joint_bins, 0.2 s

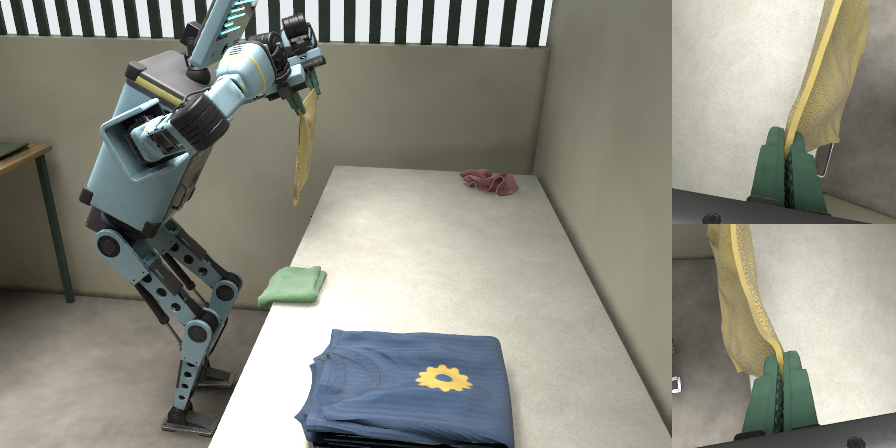R joints 143 47 -75 117 109 -79 -18, 436 -109 1175, 32 46 -83, 93 0 36, 3. L joints 127 41 -52 116 99 -105 -16, 439 153 1171, 34 -28 -90, -93 0 -36, 3. Torso joints 384. Base. Camera 720 -1648 1540, -11 90 -41, 99 12 0

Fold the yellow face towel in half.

129 128 128 129 128 128 129 1 128 128 129 129 129 128 129 1 128 123 128 128
